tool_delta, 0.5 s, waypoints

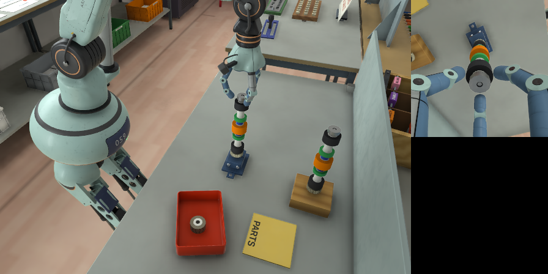R 107 480 742, 0 100 0, -29 0 96, 44, tips 0 -30 147, 27 14 147, -25 16 147. Base. Camera 745, 1 65 76, 100 -1 0

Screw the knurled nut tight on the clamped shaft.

R511507450500500500516t500493499i506505500m493503500 B500500500
